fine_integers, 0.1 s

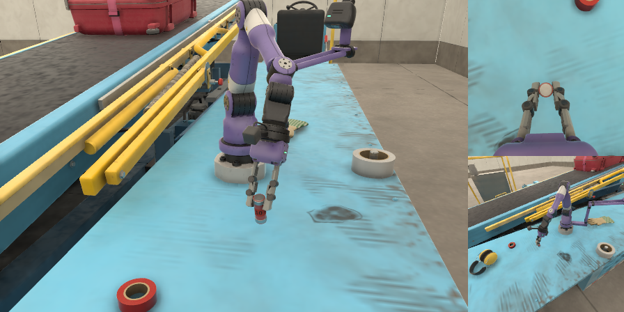R 309 -175 849, 20 -38 -90, -87 -49 1, 21. Camera 801 -568 1186, -77 52 -36, 57 82 -1
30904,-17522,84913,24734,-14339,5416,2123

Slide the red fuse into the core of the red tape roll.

32365,-23868,84713,24698,-14278,6073,1162
